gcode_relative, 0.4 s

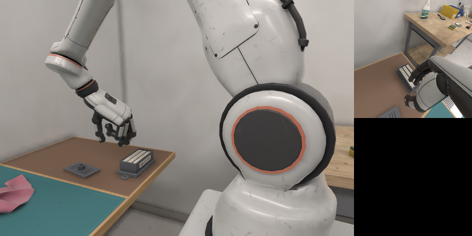R 564 -239 953, 32 -15 -93, -79 -58 -18, 43, tips 21 34 177, 34 99 178, 9 98 178, -14 57 93, -31 56 85. Base. Camera 73 283 1190, 41 -88 -23, -91 -42 0

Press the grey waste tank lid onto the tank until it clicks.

G91 G1 X43.0 Y39.8 Z0.0 A-2.9 B2.0 C15.7 S43.1
